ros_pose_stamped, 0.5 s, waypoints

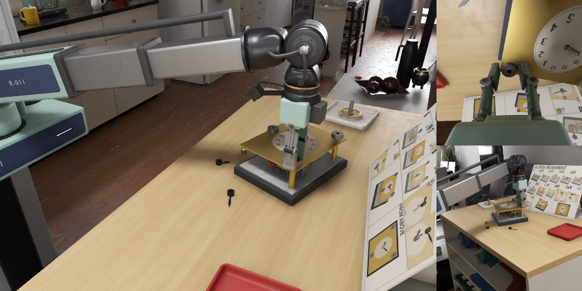R 813 173 101, 0 0 -100, 4 100 0, 34. Base. Camera 996 -444 489, -44 75 -50, 87 50 -1
pose: {position: {x: 0.8130, y: 0.1731, z: 0.1007}, orientation: {x: 0.022, y: 1.000, z: -0.002, w: 0.000}}
gripper: {position: 0.0342}
base: {forward: 0.0000, left: 0.0000, turn_left: 0.000}

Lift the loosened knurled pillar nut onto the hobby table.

pose: {position: {x: 0.8129, y: 0.1731, z: 0.1004}, orientation: {x: 0.616, y: 0.788, z: -0.002, w: -0.001}}
base: {forward: 0.0000, left: -0.0002, turn_left: 0.000}
